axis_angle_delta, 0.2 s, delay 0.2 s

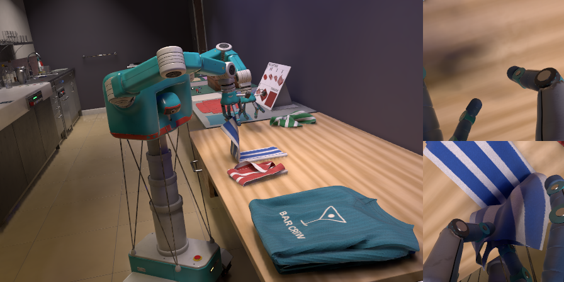R 443 -41 967, 7 6 -100, -79 -61 -9, 0, tips 0 -7 120, 75 0 122, 0 4 119, -75 0 122. L 379 345 882, 17 -13 -98, 89 -40 21, 46, tips 0 30 123, 96 0 108, 0 -29 123, -96 0 108. Base. Camera 1062 -1496 1357, -43 85 -29, 90 42 -11

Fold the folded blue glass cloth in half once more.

right position: -0.9 -3.1 0.0; rotation: -0.13 -0.01 -0.99 4.6; thumb: 0.0 2.1 -1.7; index: 0.0 0.0 0.0; middle: 0.0 -2.8 -2.7; ring: 0.0 0.0 0.0
left position: 0.0 0.3 0.0; thumb: 0.0 0.0 0.0; index: 0.1 0.0 0.0; middle: 0.0 0.0 0.0; ring: 0.0 0.0 0.0
base: 0.5 -0.4 4.0
